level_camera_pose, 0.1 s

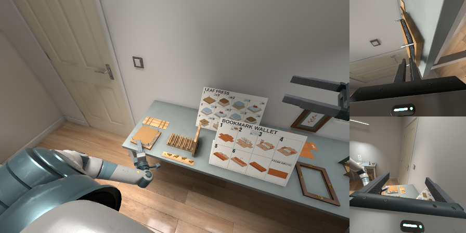R 376 259 394, -78 10 62, 62 0 78, 128. L -235 783 557, -30 11 95, -6 99 -14, 13. Base. Camera 833, 0 70 72, 100 0 0
R594565348422510562562500578128 L441696389470511595494599486013 B500500500

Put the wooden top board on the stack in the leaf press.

R594565348422510562562499578128 L441694389
